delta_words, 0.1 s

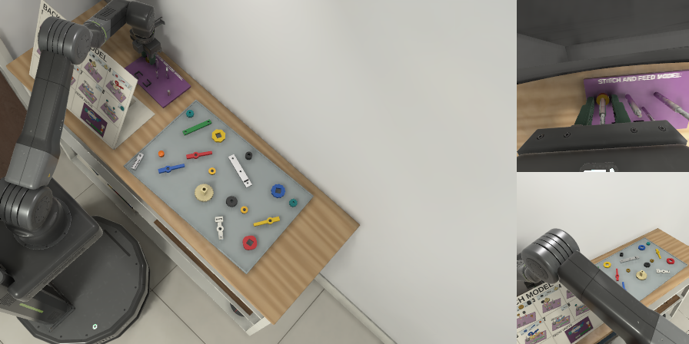R -229 1495 1034, 0 100 0, 71 0 -70, 32. Base. Camera 2376, 10 92 37, 99 -11 0

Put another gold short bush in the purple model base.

R up 27 tipaway 0 B500500500
